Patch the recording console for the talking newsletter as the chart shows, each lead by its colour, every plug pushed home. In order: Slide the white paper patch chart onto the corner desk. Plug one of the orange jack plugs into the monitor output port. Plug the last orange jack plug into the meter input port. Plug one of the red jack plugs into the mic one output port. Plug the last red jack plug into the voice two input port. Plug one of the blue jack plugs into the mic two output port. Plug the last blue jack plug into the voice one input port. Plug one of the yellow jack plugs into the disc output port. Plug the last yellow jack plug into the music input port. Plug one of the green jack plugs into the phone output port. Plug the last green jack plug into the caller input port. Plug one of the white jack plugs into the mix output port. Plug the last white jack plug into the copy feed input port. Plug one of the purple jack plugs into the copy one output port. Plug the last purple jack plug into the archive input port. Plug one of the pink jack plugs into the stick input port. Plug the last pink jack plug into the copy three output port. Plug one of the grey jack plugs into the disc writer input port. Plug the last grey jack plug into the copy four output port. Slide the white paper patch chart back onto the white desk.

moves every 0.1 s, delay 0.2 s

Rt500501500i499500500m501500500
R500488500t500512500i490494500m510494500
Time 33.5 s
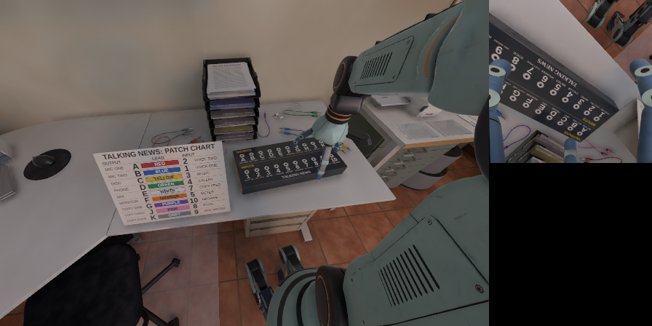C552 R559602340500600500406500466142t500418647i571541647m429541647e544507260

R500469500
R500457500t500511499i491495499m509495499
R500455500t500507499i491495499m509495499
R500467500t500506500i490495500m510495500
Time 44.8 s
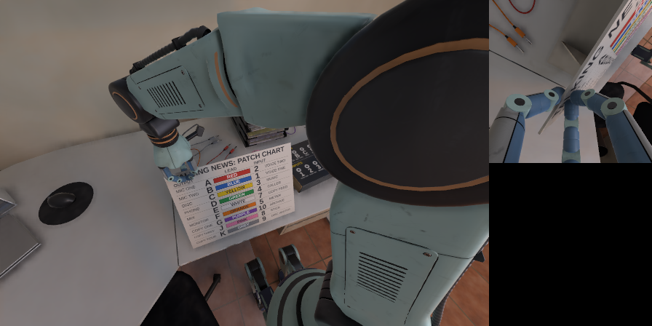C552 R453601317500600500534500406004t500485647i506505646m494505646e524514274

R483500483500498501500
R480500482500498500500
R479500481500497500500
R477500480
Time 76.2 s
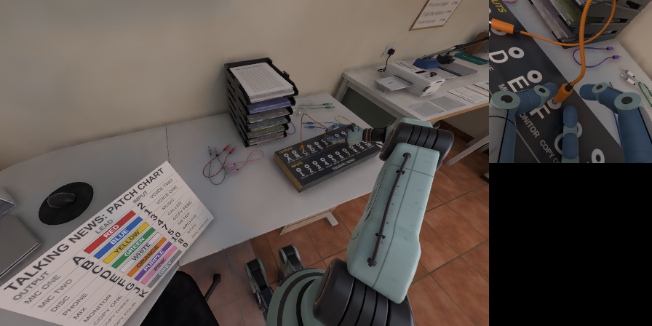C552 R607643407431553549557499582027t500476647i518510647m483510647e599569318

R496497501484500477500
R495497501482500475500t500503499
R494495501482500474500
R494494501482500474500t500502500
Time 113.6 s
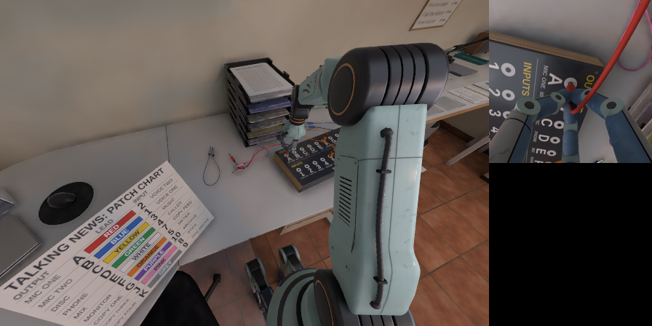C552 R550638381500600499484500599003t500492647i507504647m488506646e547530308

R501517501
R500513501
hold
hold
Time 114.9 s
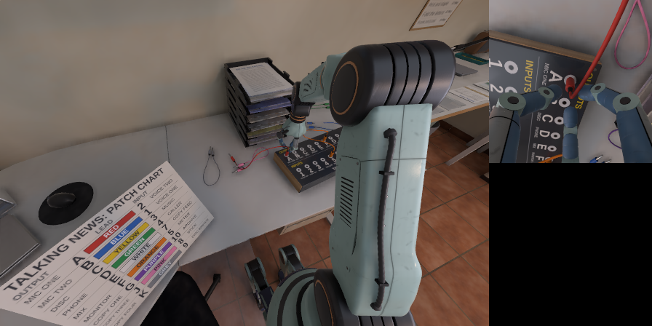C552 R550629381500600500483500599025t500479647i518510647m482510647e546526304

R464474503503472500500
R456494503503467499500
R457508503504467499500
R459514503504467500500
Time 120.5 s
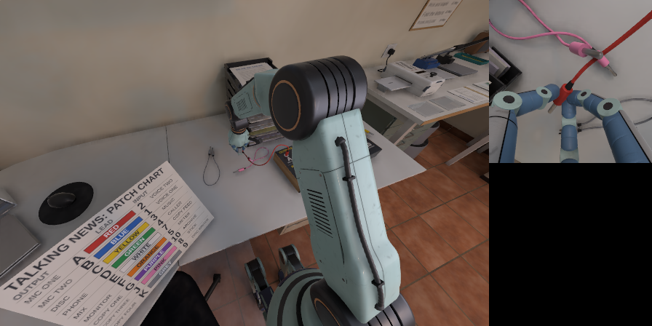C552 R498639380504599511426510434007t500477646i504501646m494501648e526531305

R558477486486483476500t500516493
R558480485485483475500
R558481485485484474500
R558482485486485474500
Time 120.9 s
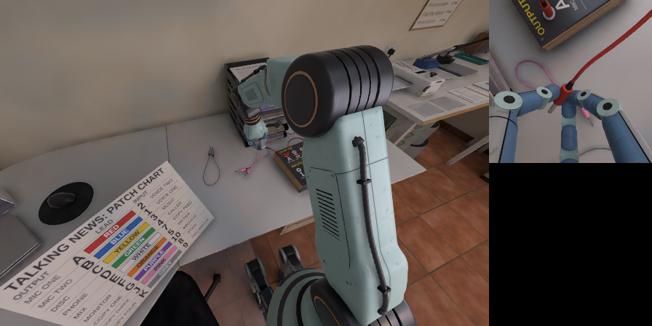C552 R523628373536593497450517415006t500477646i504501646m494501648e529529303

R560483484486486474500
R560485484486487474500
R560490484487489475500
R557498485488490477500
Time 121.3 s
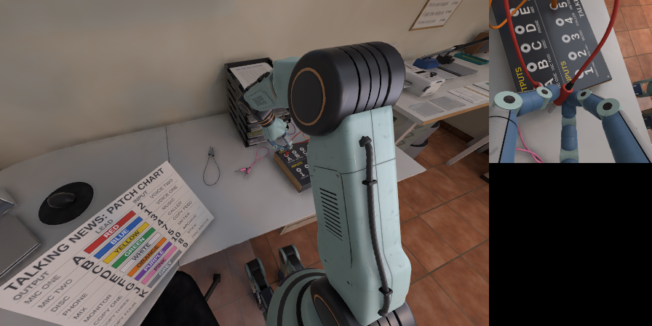C552 R550621366568573491475512404006t500477646i504501646m494501648e531528302

R545518488490491479500
R530536492492493483500
R514541497495496489500
R504536500497498494500
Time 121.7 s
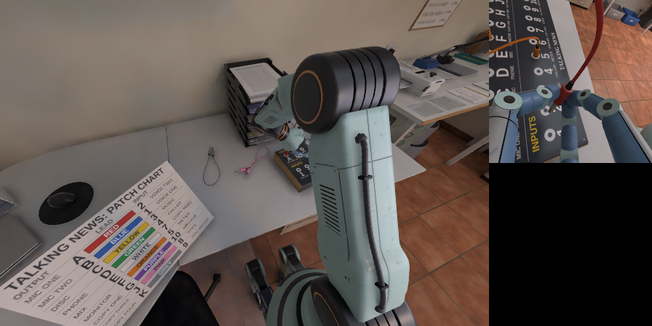C552 R570627361587548491489502401006t500477646i504501646m494501648e531533309

R500521500t500514494i482491487m522490485
Rt500511496i485492490m519491488
hold
Rt500511495
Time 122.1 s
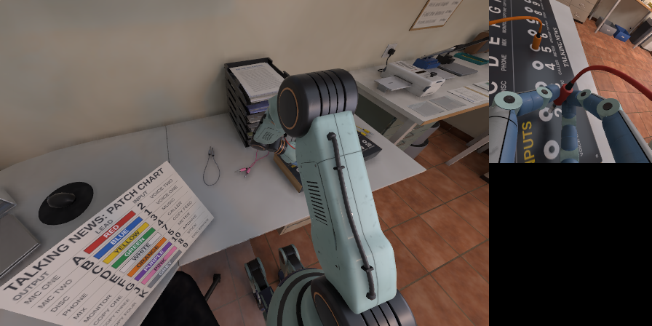C552 R571637360590543491491500400006t500477646i504501646m493501648e530540315

hold
hold
hold
hold
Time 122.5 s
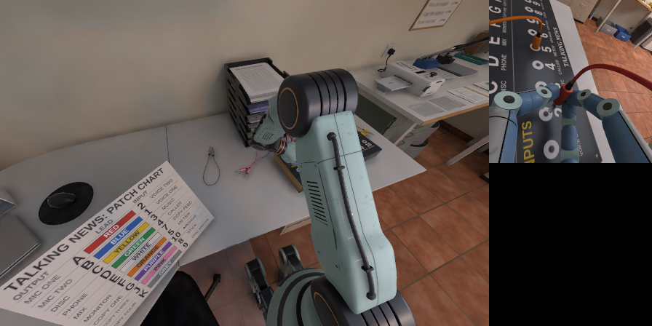C552 R571637360590544492491500400007t500477646i504501646m493501648e530540315

hold
hold
hold
hold
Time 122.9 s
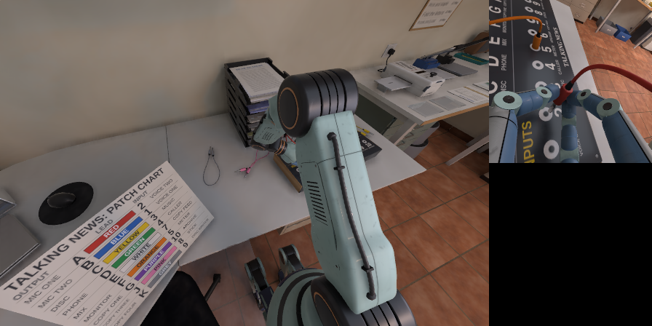C552 R571637360590544492491500400007t500477646i504501646m493501648e530540314

R499502501t500512495i484492489m520491486
R498505502t500513495i483491488m521490486
R499505502
R500504501
R500505500
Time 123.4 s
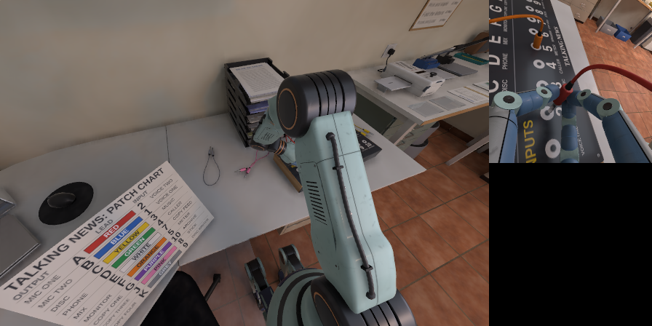C552 R571638361590544492491500400007t500477646i504501646m493501648e529541315

R500507500
R498506500
R496503500
R495501500
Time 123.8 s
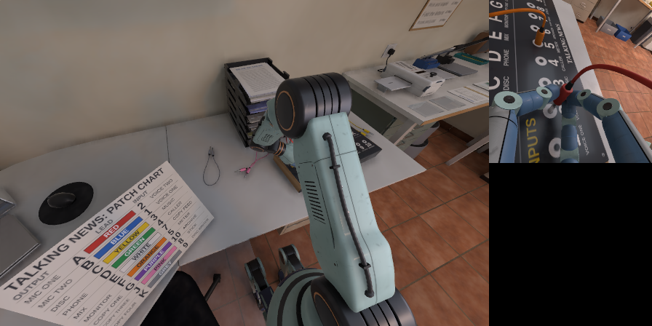C552 R571641361590544491491500400007t500477646i504501646m494501648e529543317

R496500501
R497501501
R499503500
R500505500
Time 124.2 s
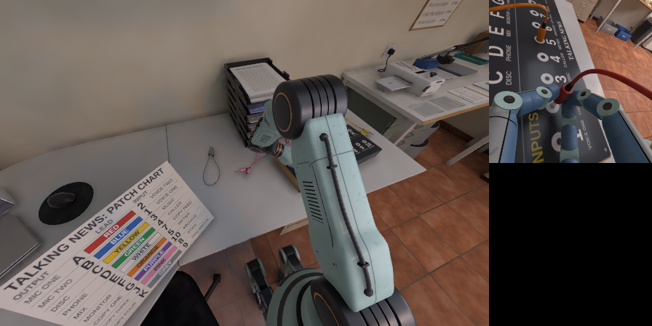C552 R569641361590543492491500400006t500477646i504501646m494501648e528544317

R500505500
R500504500t500514494i481491487m522490485
Rt500516493i479490485m524489483
Rt500518491i477489482m526488480
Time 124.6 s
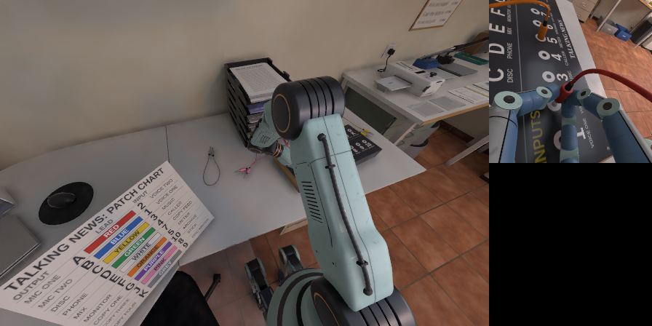C552 R569643361590543492491500400006t500477646i505501646m494501647e528545318

Rt500519491i476488481m527487479
Rt500514494i481491487m521490485
Rt500504498i493496496m507496496
Rt500498500i501500500m499500500
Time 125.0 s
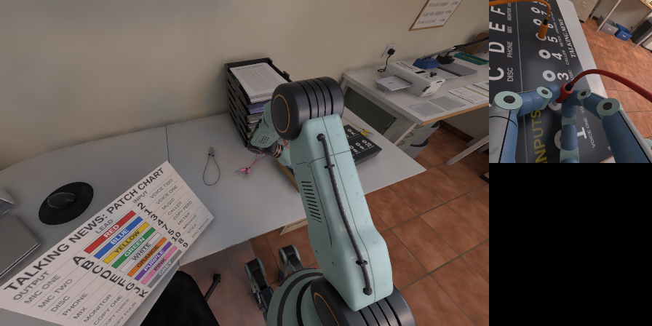C552 R569643361590543492491500400006t500478646i504501646m494501647e528545318

Rt500497500i503501500m497502500
Rt500495500i504502499m496502499
Rt500494501i513508500m489508499
Rt500496500i515510500m490508499
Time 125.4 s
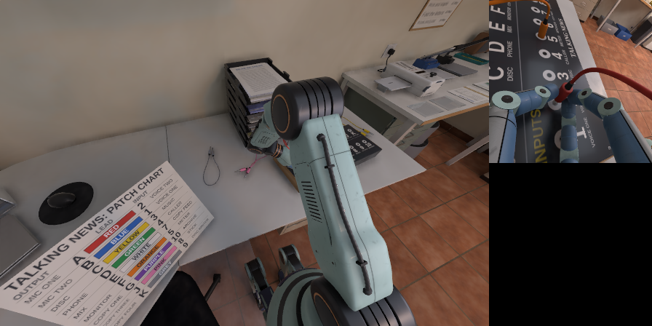C552 R569643361590544492491500400011t500475646i506502646m492502648e528545318

Rt500501500i511508500
R500499500500500501500t500506500i504503501m497503500
R501499500503503507500t500509500m498502500
R502498500505506514500i498499500
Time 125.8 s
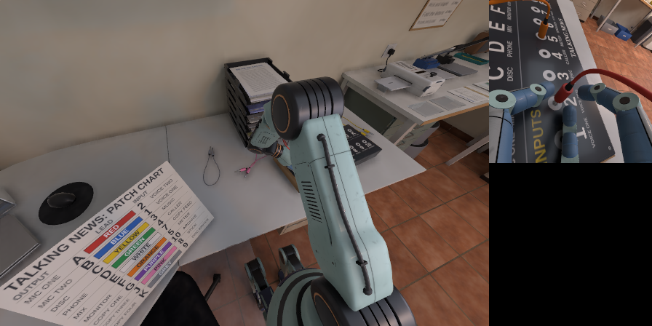C552 R569643361590544492491500400030t500471646i519511646m484509646e528544317

R502497501507508520500
R502497501509510524500t500503500i499500500
R504497501509512526500
R505496501510513528500
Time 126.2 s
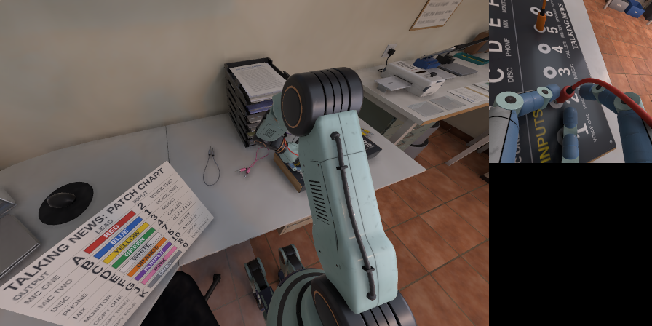C552 R569643362576564488481505402026t500478647i518510646m482510646e535535311

R505495501510513529500t500503499
R505493501510512529500
R505492502510512527500
R505493502509511525500
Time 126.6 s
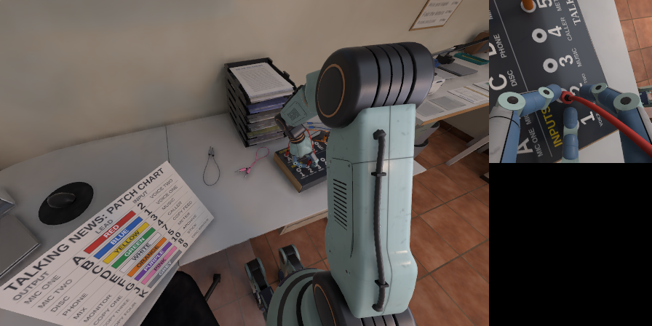C552 R570642362541591489460507409026t500479647i518510647m482510646e545526303

R504494502508509522500t500499500
R504494502507507518500
R503496501504505511500
hold
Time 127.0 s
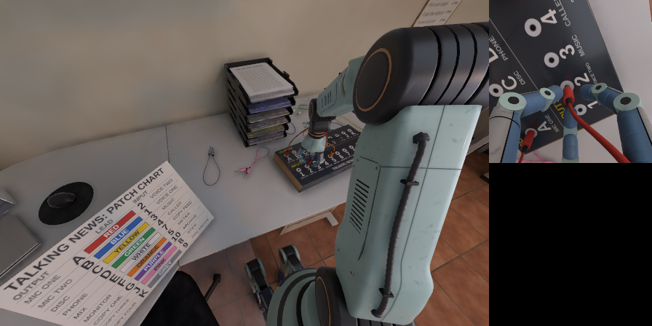C552 R571639364506600498445502417025t500480646i518510647m482510646e552522298

hold
R501498500t500505500i495497500m504498500
R502496499
R502496499t500505500i495497500
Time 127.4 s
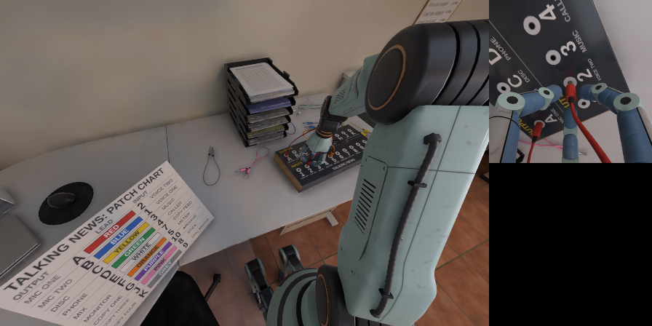C552 R572638364500600500442500418025t500480646i518510647m482510646e553522297

Rt500505500i495497499m504498500
Rt500505500i495497500m504498500
Rt500505500i495497500m504498500
R499501501t500505500i496497500m504498500
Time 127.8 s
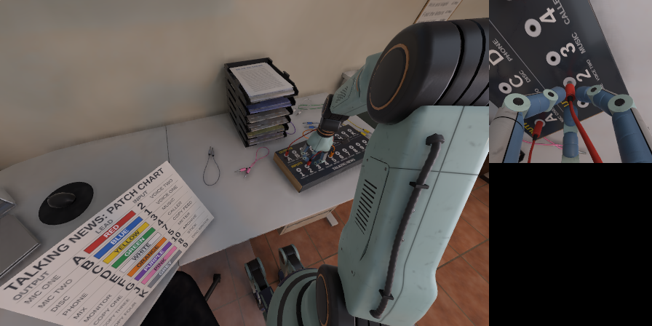C552 R572637364500600500442500418013t500486647i512507647m487508646e553521297

R498502502t500505500i495497500m504497500
R498505501t500499500i499500500m504497500
R499508500t500505497i492495495m507496496
R500510500
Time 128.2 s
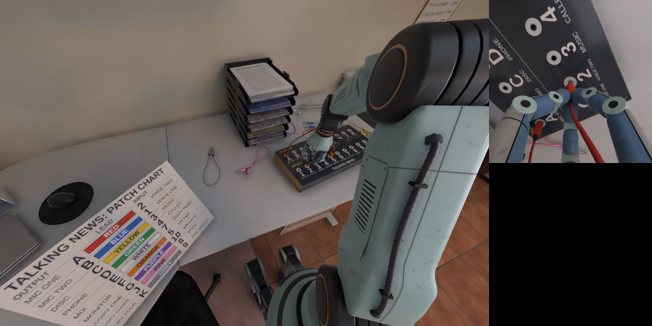C552 R572637364500600500442500418004t500491647i508505648m490506647e553522297

R500511500t500506497m505497496
R500513500m506497496
R500515500
R500513500
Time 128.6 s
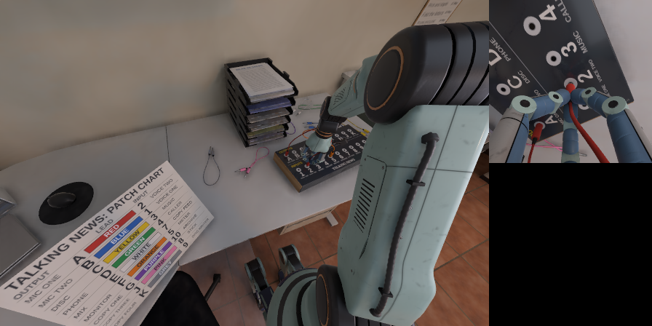C552 R572639364500600500442500418003t500491646i508504646m491505646e553523299

R499510500
R499510500
hold
hold
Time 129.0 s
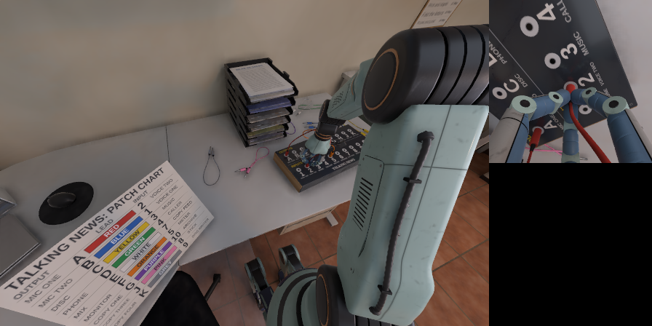C552 R572641365500600500442501418004t500491646i508504646m491506645e553523300

R499509500t500503498i494497497m505497498
R499508500t500498500i500500499m500500499
R499506500t500492501i506504501m494503501
R499502500t500490501i508505501m492504501
R500487500t500489501i509506502m491505502
R500469500t500494500i508505501m495503501
R500451500t500499500i503502500
R498441500m501500500
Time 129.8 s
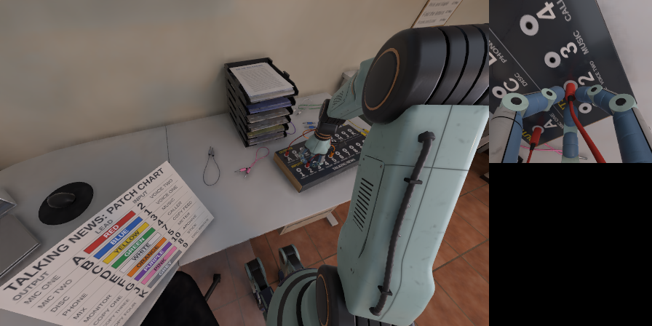C552 R572637364500600500442500418022t500480646i516509647m483510646e553521296

R487436501500497501500i499499500
R472446499499495503500
R453472502497493504500
R439493503497491504500
